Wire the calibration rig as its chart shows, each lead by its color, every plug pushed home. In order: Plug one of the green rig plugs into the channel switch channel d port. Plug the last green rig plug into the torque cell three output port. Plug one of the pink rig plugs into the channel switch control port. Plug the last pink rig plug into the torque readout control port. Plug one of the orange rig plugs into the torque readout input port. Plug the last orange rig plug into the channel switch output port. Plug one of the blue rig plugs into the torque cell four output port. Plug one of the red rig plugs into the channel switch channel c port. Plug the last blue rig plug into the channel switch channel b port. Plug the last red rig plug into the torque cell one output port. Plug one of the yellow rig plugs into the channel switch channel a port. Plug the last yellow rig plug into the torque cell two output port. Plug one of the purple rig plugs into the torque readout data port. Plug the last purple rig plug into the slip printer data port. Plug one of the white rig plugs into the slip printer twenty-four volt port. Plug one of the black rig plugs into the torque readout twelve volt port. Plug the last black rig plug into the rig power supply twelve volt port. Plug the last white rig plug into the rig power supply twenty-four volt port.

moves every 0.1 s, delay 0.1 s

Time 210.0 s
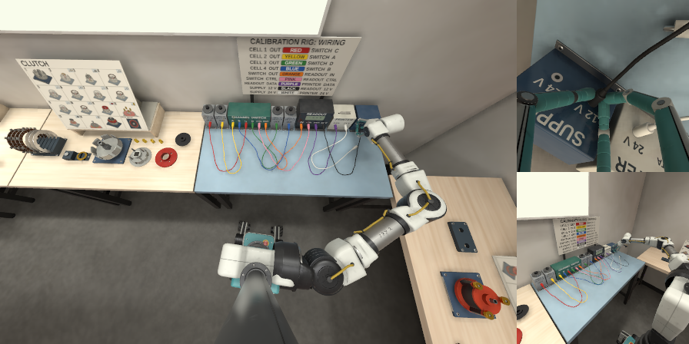C568 R645713406508584554401511497005t500483698i504504698m497503698e628639276

R496497507
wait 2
R496497500
R495497495
R496497494
Re502499496
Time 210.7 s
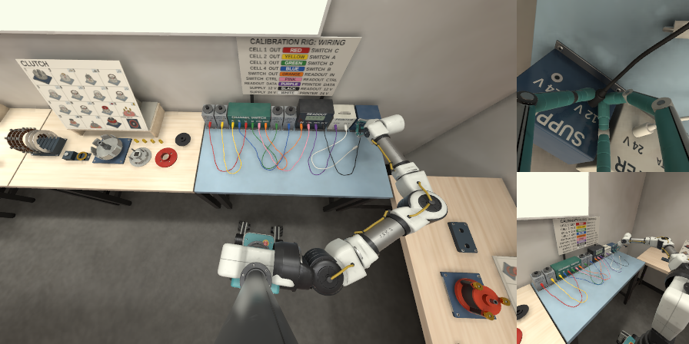C568 R645713405508583555401511497005t500483697i503504698m497503698e628639274

R496497496
hold
Rm540476473
hold
R497497500
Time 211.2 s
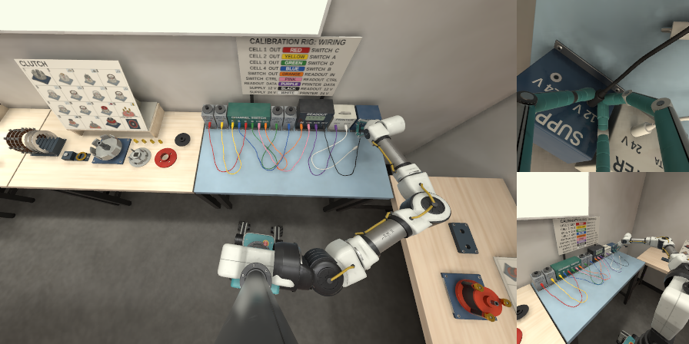C568 R644712403508583555401511497005t500483697i502504698m496503698e629638272

R497497504
R497497506
R497497506
R497497504
R497497500
R497497499
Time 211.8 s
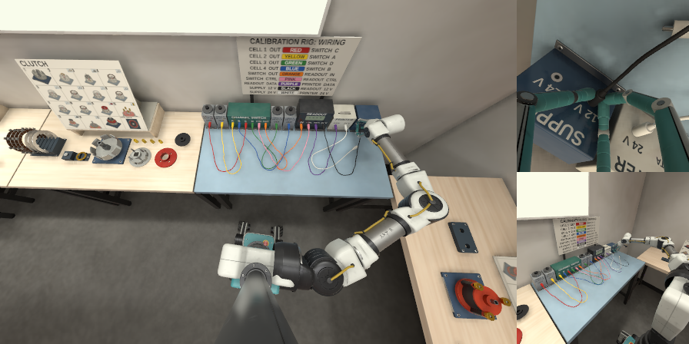C568 R645712405508584554401511497005t500483697i503504698m497503698e628638274

hold
hold
hold
Rt500503497i492493496m508494496
Rt500487500i505500501m496501501
R497497500t500487500i505500501
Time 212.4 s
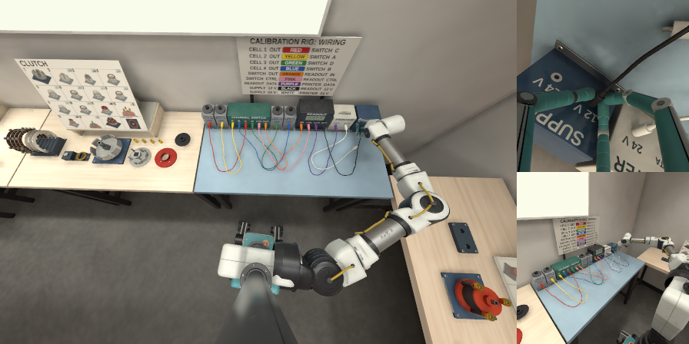C568 R644712404508583555401511497006t500482697i503504698m496503698e629638273

Rt500484501i503501501
Rt500491501
Rt500498501
Rt500502501
Rt500501501
